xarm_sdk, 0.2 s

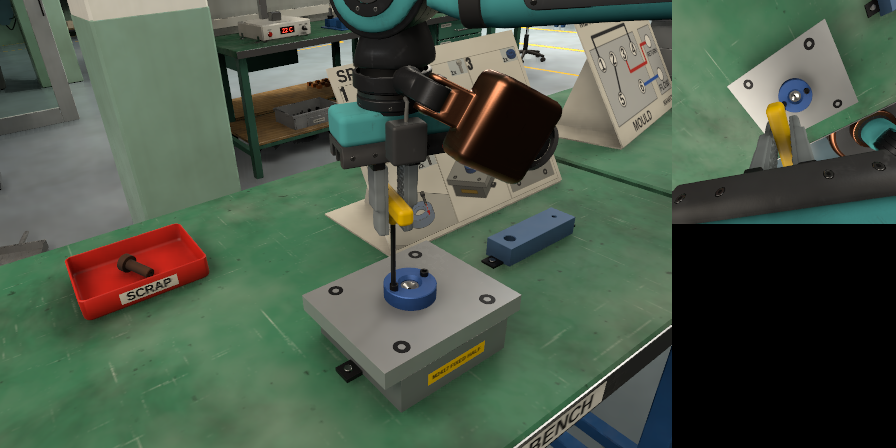R 696 95 175, 1 0 -100, -61 -79 0, 15. Camera 457 479 422, 56 -68 -48, -79 -60 -7
arm.set_servo_cartesian([696.5, 94.5, 175.3, -179.9, -0.3, -37.7])
arm.set_gripper_position(116)

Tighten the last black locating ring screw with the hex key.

arm.set_servo_cartesian([695.8, 94.6, 171.8, -179.8, -0.2, -37.5])
arm.set_gripper_position(0)
